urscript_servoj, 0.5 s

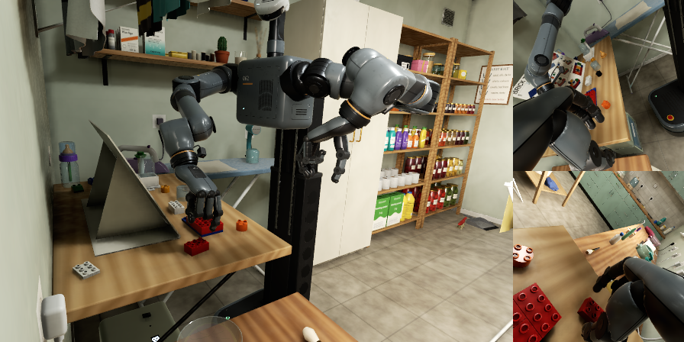R joints 82 -1 -86 56 102 -40 -40, 517 271 61, 12 1 -99, -19 98 -2, 31, tips 17 14 123, 26 79 125, 6 44 75, -13 40 67. L joints -45 70 47 118 119 -87 -73, 315 458 196, 1 0 -100, -24 97 0, 43, tips 17 -17 124, 26 -76 125, 6 -76 125, -13 -41 67. Torso joints 779. Base. Camera 854 854 347, -64 -74 -23, -76 65 5
servoj([1.4299, -0.0252, -1.5077, 0.9705, 1.7819, -0.7040, -0.6967]) # right
rq_move(173) # right
set_thumb([0.017, 0.014, 0.123]) # right
set_index([0.026, 0.079, 0.125]) # right
set_middle([0.006, 0.044, 0.075]) # right
set_ring([-0.013, 0.040, 0.067]) # right
servoj([-0.7850, 1.2275, 0.8240, 2.0525, 2.0722, -1.5188, -1.2786]) # left
rq_move(140) # left
set_thumb([0.017, -0.017, 0.124]) # left
set_index([0.026, -0.076, 0.125]) # left
set_middle([0.006, -0.076, 0.125]) # left
set_ring([-0.013, -0.041, 0.067]) # left
set_torso([0.779])
set_base([0.000, 0.000, 0.0000])

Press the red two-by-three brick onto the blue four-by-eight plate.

servoj([1.4130, -0.0955, -1.5943, 0.9055, 1.4831, -0.5141, -0.2204]) # right
rq_move(174) # right
set_middle([0.006, 0.044, 0.074]) # right
set_ring([-0.013, 0.041, 0.066]) # right
servoj([-0.7846, 1.2273, 0.8180, 2.0509, 2.0699, -1.5155, -1.2825]) # left
set_thumb([0.016, -0.016, 0.124]) # left
set_torso([0.781])
set_base([0.000, 0.000, 0.0005])
